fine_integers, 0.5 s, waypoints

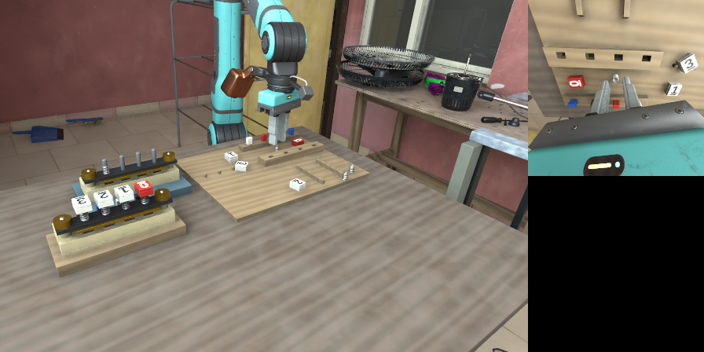R 497 -271 49, 0 0 -100, 1 -100 0, 23. Camera 1017 -971 402, -55 69 -47, 77 64 5
49703,-27065,4868,31372,86,8,2348

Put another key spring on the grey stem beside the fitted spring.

49719,-27030,2592,31374,92,8,2348
